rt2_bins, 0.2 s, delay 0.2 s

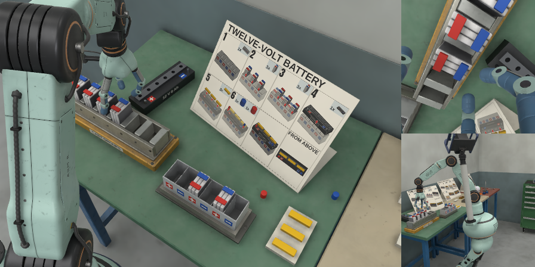R 411 238 163, 0 0 -100, 100 0 0, 71, tips 0 -81 146, 22 12 147, -21 13 147. Base. Camera -59 -336 938, 49 34 -80, 57 -82 1

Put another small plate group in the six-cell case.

0 128 128 114 128 128 129 128 128 128 128 128 128 128 128 128 128 128 128 128
